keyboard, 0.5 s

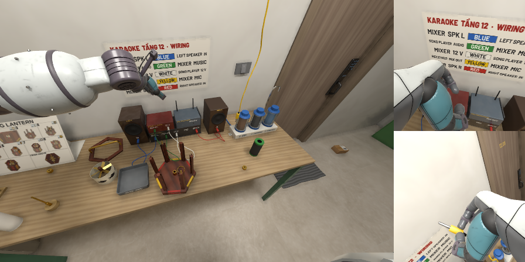R 173 -96 551, -62 58 53, 65 0 76, 1, tips 24 40 133, 27 67 136, 9 56 79. L -172 312 554, 43 83 36, 65 -1 -76, 15, tips 24 -34 133, 26 -83 135, 9 -54 93. Base. Head 0 45. Camera 741, 0 71 71, 100 0 0

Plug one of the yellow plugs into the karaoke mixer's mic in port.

R> x1
